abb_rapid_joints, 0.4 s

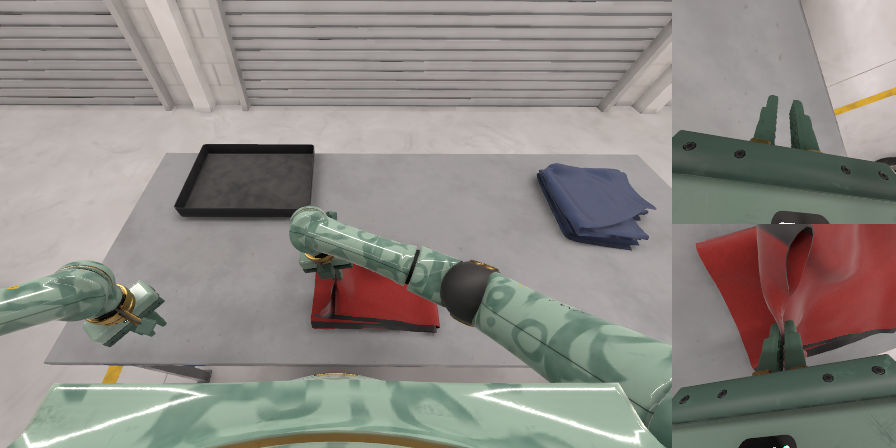R joints 44 -2 -72 70 76 -125 108, 384 -2 882, 0 -24 -97, 1 -97 24, 4. L joints 16 79 -58 116 75 -68 -67, 258 400 891, 0 0 -100, -79 62 0, 16. Torso joints 466. Base. Head 0 54. Camera 103 0 1493, 58 0 -81, 0 -100 0
T_ROB_R: MoveAbsJ [43.6,-1.8,-72.0,70.4,76.1,-124.9,108.1], vmax, fine, tool0;
T_ROB_R: g_MoveTo 4.3;
T_ROB_L: MoveAbsJ [15.9,78.8,-58.0,115.7,75.3,-67.7,-67.0], vmax, fine, tool0;
T_ROB_L: g_MoveTo 16.0;
Set_torso [465.7];
Set_base [0.0,0.0,0.0];
Set_head [-0.1,54.3];

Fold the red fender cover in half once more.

T_ROB_R: MoveAbsJ [42.5,-5.2,-72.8,62.5,69.5,-116.7,102.0], vmax, fine, tool0;
T_ROB_R: g_MoveTo 1.9;
T_ROB_L: MoveAbsJ [15.9,78.7,-58.0,115.6,75.2,-67.6,-67.1], vmax, fine, tool0;
Set_head [0.1,54.3];
